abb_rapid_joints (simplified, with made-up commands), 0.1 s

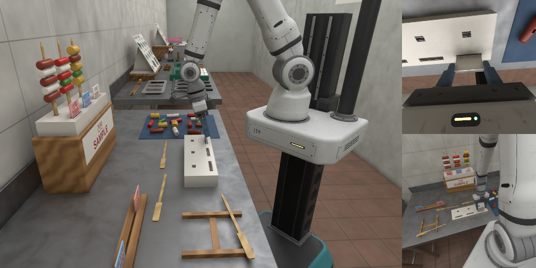R joints 42 26 138 0 31 -2, 276 -192 80, -20 17 -96, -64 -77 -1, 59. Torso joints 532. Base. Camera 908 454 451, -63 -67 -39, -73 68 1
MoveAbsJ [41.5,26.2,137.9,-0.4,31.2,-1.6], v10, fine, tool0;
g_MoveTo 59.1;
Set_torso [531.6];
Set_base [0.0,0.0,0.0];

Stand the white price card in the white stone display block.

MoveAbsJ [41.5,27.2,137.9,-0.4,30.2,-1.6], v40, fine, tool0;
g_MoveTo 53.0;
Set_base [-0.1,0.0,0.0];
